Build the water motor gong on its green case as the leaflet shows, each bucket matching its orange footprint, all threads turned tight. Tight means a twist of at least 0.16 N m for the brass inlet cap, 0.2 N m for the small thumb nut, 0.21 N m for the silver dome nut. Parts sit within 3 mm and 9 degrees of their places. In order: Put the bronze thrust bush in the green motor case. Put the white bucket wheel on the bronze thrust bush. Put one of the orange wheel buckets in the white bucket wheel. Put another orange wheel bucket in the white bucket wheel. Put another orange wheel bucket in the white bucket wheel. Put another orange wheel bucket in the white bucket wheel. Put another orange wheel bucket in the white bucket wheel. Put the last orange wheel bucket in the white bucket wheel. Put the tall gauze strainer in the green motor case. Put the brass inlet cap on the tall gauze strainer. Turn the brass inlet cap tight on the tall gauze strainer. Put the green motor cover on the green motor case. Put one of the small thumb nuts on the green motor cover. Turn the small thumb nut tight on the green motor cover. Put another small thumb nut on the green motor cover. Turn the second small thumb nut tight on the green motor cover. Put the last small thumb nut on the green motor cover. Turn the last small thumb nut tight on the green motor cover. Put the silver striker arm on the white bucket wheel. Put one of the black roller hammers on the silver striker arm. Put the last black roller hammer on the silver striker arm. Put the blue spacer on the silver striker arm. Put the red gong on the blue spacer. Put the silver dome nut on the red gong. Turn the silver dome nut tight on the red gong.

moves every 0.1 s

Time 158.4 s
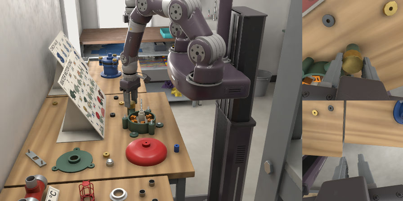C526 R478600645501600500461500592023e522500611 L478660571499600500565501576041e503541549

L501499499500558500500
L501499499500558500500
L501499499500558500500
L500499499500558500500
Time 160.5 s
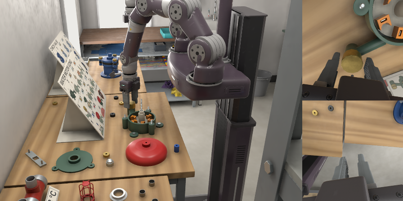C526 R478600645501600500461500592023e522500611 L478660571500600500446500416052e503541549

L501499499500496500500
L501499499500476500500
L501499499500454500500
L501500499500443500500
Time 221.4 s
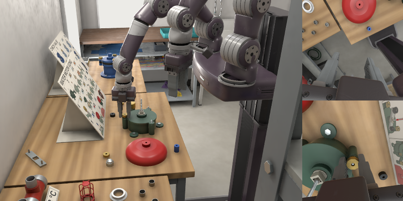C526 R475659540500600500402500518025e510545561 L525600473499600500552500585054e571497498

R502499501500557499500
R502499501500556500500
R502499501500556500500
R502499501499556500500
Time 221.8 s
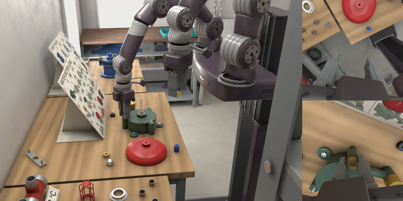C526 R475659540500600501448499585025e510545561 L525600473499600500552500585054e571497498

R502499501499556500500
R502499501499557500500
R502499501499557499500
R502499501499557500500
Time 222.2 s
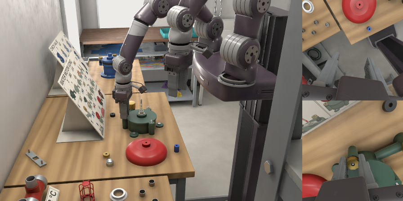C526 R475659540500600501529499596025e510545561 L525600473499600500552500585054e571497498

R502499501499556500500
R502499501499556500500
R502499501499554500500
R502499501499546500500
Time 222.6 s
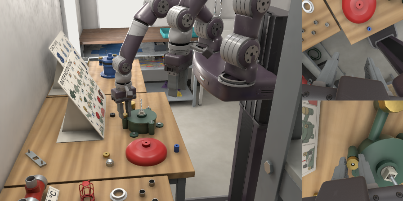C526 R475659540501600501589499545025e510545561 L525600473499600500552500585054e571497498

R501499501499537500500
R501499501500522500500
hold
hold
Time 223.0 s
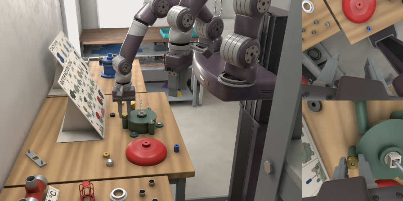C526 R475659540501600501599499512024e510545561 L525600473499600500552500585054e571497498

hold
R501499501500517500500
R501499501500530500500
R501499501500523500500
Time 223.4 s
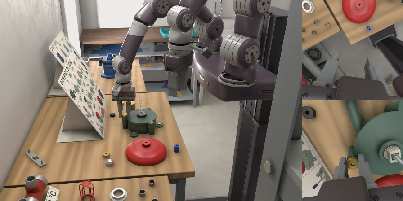C526 R475659540501600501599499490023e510545561 L525600473499600500552500585054e571497498

hold
hold
hold
R501499501500517500500
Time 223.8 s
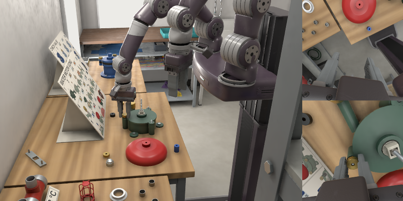C526 R475659540501600501599499483023e510545561 L525600473499600500552500585054e571497498

R501499501500531500500
R501499501500524500500
hold
hold
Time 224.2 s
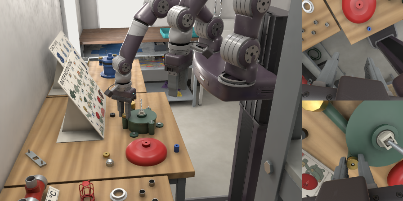C526 R475659540501600501590499456023e510545561 L525600473499600500552500585054e571497498

hold
R501499501500502501512
hold
hold
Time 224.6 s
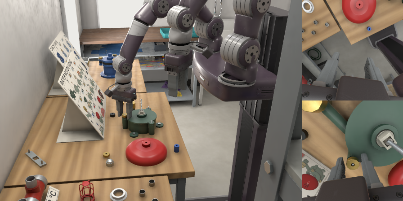C526 R475659540500600501589500455035e510545561 L525600473499600500552500585054e571497498

hold
R501499501500489500500
R501499501500468500500
R501499500500452500500
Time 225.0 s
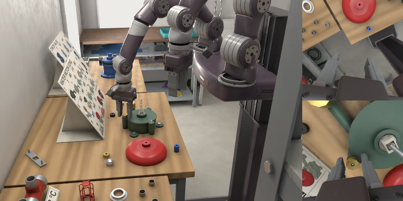C526 R475659540500600501597500474035e510545561 L525600473499600500552500585054e571497498

R501500500500447500500
R501500501500447500500
R501499501500447500500
R501499501500448500500
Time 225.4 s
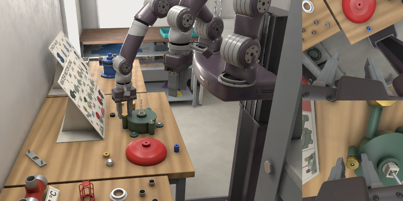C526 R475659540500600501586499550035e510545561 L525600473499600500552500585054e571497498

R501499501500448500500
R501499501500448500500
R500499501500447500500
R500499501500447500500
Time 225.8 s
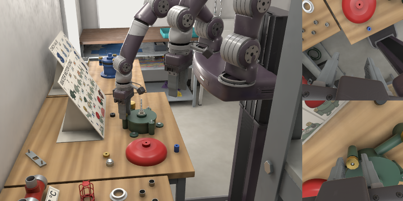C526 R475659540500600500526499597035e510545561 L525600473499600500552500585054e571497498

R501499500500447500500
R501499500500459500500
R501499501500480500500
hold
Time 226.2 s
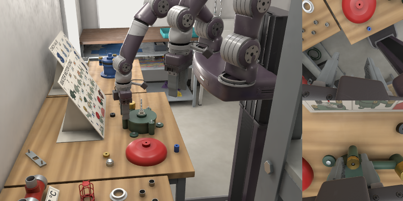C526 R475659540501600500470500595035e510545561 L525600473499600500552500585054e571497498

hold
R501499501500500500500
hold
hold
R501499500500500500465
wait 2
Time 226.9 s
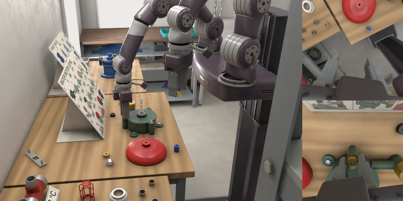C526 R475659540501600501469500595023e510545561 L525600473499600500552500585054e571497498

hold
R501500501500505500500
R501500501500513500500
R501500501500527500500
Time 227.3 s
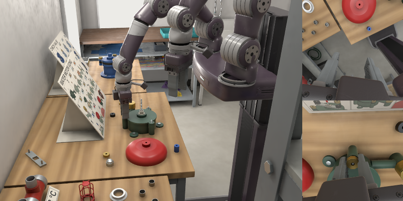C526 R475659540501600501476500597023e510545561 L525600473499600500552500585054e571497498

R501500501500542500500
R500499501500551500500
R500499501500552500500
R501499501499553500500
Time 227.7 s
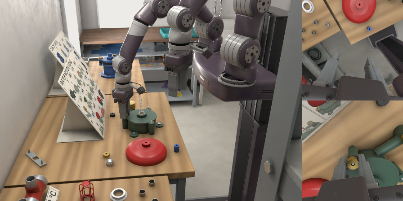C526 R475659540501600501541499591024e510545561 L525600473499600500552500585054e571497498

R501499501499552500500
R501499501500553500500
R501499501500553500500
R501499501500548500500
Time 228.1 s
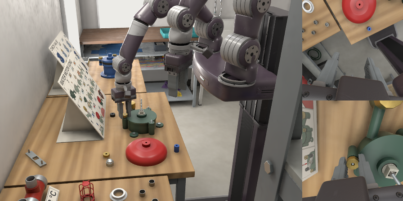C526 R475659540501600500593499537024e510545561 L525600473499600500552500585054e571497498

R501499501500540500500
R501499501500529500500
hold
hold
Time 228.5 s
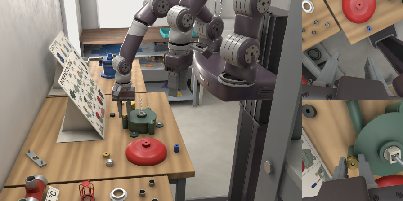C526 R475659540501600500600499498024e510545561 L525600473499600500552500585054e571497498

R501499501500502501500
hold
hold
R501499501500501500500
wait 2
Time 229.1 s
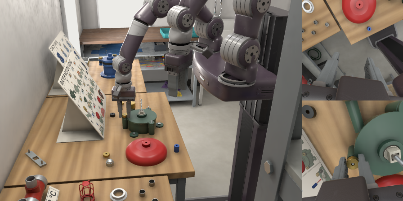C526 R475659540501600500600499497024e510545561 L525600473499600500552500585054e571497498

R501499501500501500510
hold
hold
hold
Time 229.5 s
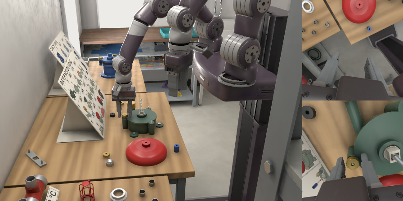C526 R475659540501600500600499496034e510545561 L525600473499600500552500585054e571497498

R501494502500499500500
R500483505500497500500
R498476515500491500500
R496476529500483500500
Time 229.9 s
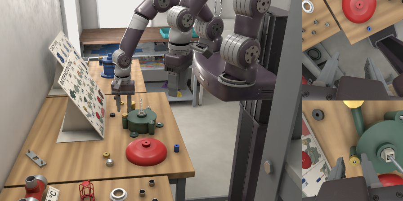C526 R474652544501600500600499506034e511540564 L525600473499600500552500585054e571497498

R495482539500474500500
R494490543500466500500
R494498545501462500500
R494503546501461500500
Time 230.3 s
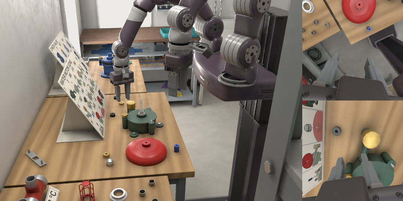C526 R472649562501600500585499553034e510535574 L525600473499600500552500585054e571497498

R494506544501462500500
R494508544501462500500
R494510545501461500500
R494513544501462500500
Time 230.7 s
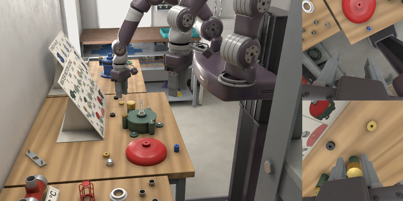C526 R468652581501600500542499591034e506536585 L525600473499600500552500585054e571497498

R494515542501466500500
R494516540501474500500
R496516533501484501500
R497516523501492501500
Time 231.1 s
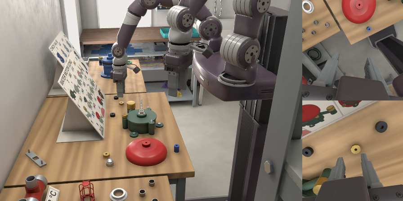C526 R466659596501600500510500599034e502542595 L525600473499600500552500585054e571497498

R499511512501497500500
R500505505
hold
hold
hold
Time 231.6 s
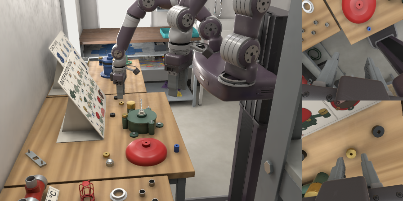C526 R465662598501600501509499600034e501545597 L525600473499600500552500585054e571497498

hold
hold
R501499499
hold
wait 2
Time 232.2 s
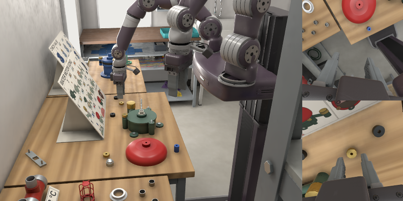C526 R465662598501600501509499600034e501545597 L525600473499600500552500585054e571497498

R501506499499500500505
R501513498
R501517499
R501519500500500501500
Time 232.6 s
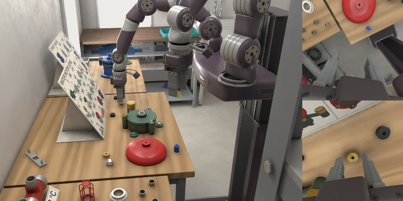C526 R465668597501600500509500600039e499549597 L525600473499600500552500585054e571497498

R501517500
R501512500
R501506500
R501501500
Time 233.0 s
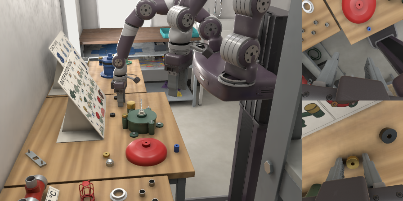C526 R465672597501600500509500600039e498553597 L525600473499600500552500585054e571497498

hold
hold
R501499500500500500460
hold
hold
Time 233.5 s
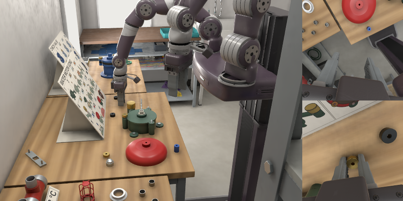C526 R465672597501600500509500600023e498553597 L525600473499600500552500585054e571497498

hold
R500498499
R496493491500499500500
R492487481500496500500
R488483469500487500500
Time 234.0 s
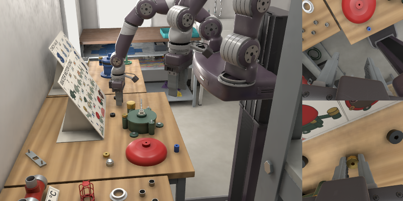C526 R463669591501600501504499600023e498552594 L525600473499600500552501585054e571497498

R486481461500478500500
R488480459500469500500
R491482461499463500500
R494483464499459500500
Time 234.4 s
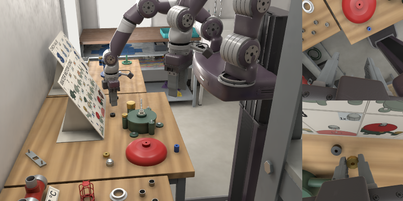C526 R458661574501600501457500590023e499549584 L525600473499600500552500585054e571497498

R498485467500458501500
R501485469500458501500
R503485469500458500500
R505486469499458500500
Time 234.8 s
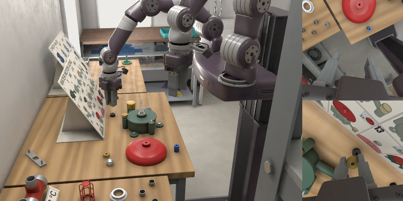C526 R458655561500600501412499547023e502546576 L525600473499600500552500585054e571497498

R507486469499457500500
R511486470500457500500
R514486471500458500500
R517487473500458500500
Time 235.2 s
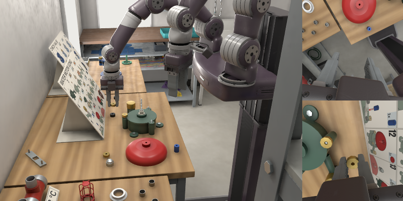C526 R463650548500600500401500485023e506542569 L525600473499600500552500585054e571497498

R519488475500458500500
R523489476500458499500
R525489478500458499500
R527491480500457500500
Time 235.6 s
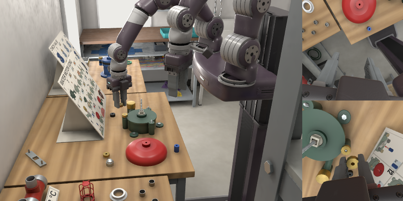C526 R473645537500600500429500430023e512537563 L525600473499600500552500585054e571497498

R529493482500457500500
R532494484500458499500
R533496486500459499500
R538499487500460499500
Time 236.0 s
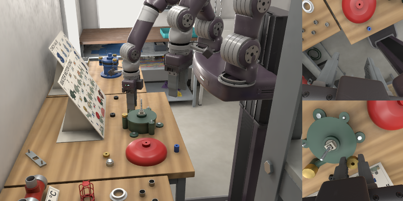C526 R486643531500600501484501401023e519533558 L525600473499600500552500585054e571497498

R542503489500463499500
R541510492500471500500
R536516495500480500500
R525518498499489499500
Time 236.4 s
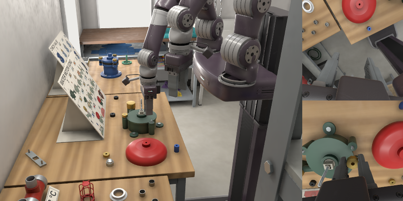C526 R502649527500600501523501403023e527531554 L525600473499600500552500585054e571497498

R513517500499495499500
R505510501
R501503501
hold
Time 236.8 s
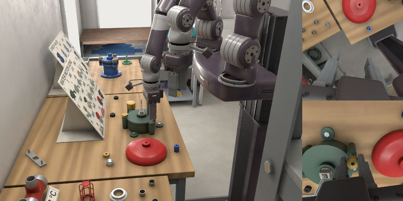C526 R504653527501600501525500403023e527534552 L525600473499600500552500585054e571497498

R501499501
hold
R501500502
R500501503501500500500
R500506502
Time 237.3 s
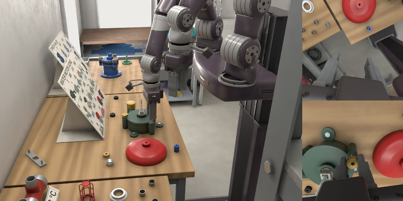C526 R504653528501600502525501403023e526535552 L525600473499600500552500585054e571497498

R501510501
R501510501
R501509501
R501506501
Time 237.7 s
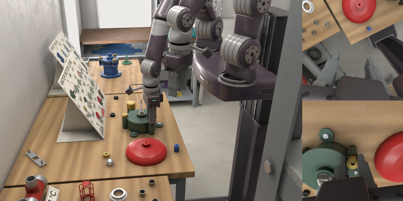C526 R504658528501600502525501403023e525538550 L525600473499600500552500585054e571497498

hold
hold
hold
R501501500500524500500
R501501501500547501500
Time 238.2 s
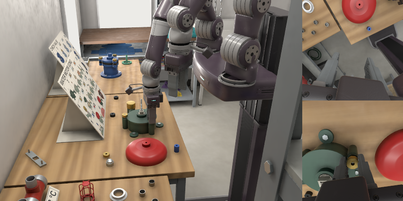C526 R504658528501600502512502401023e525538550 L525600473499600500552500585054e571497498

R501501501500556501500
R501501501500558500500
R501501501500558500500
R501501500500558501500
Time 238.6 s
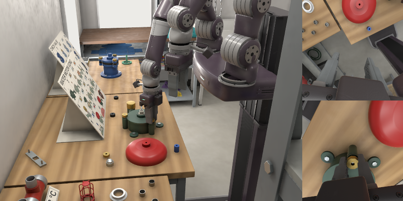C526 R504658528501600501435502424023e525538550 L525600473499600500552500585054e571497498

R501501500501558501500
R501500500501557500500
R501500500500557500500
R501500500500558501500
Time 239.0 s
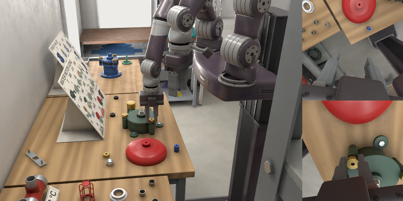C526 R504658528501600501400501499023e525538550 L525600473499600500552500585054e571497498

R501500500500558501500
R501500500500558500500
R501500500500558500500
R501500500501558501500
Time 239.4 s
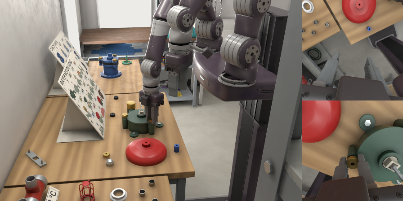C526 R504658528501600501434500575023e525538550 L525600473499600500552500585054e571497498

R501500500501557501500
R501500500500556500500
R501500500500557500500
R501500500501558500500
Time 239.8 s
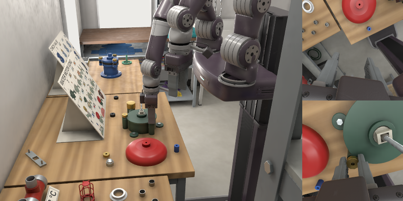C526 R504658528501600501512499599023e525538550 L525600473499600500552500585054e571497498

R501500500501558500500
R501500500501556501500
R501500500501557501500
R501500500500557500500
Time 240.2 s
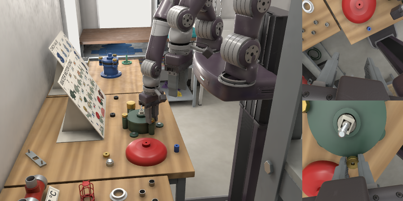C526 R504658528501600502583498556023e525538550 L525600473499600500552500585054e571497498

R501500500500557500500
R501500500500558501500
R501500501500558501500
R501500501500554500500
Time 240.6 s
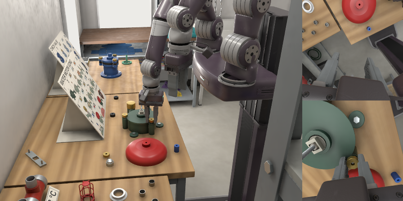C526 R504658528501600501597499474023e525538550 L525600473499600500552500585054e571497498

R501500501501533500500
R501500500501512500500
hold
hold
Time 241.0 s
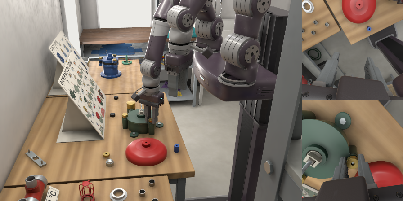C526 R504658528501600501585500447023e525538550 L525600473499600500552500585054e571497498

R501500500500499500512
hold
hold
R501499501
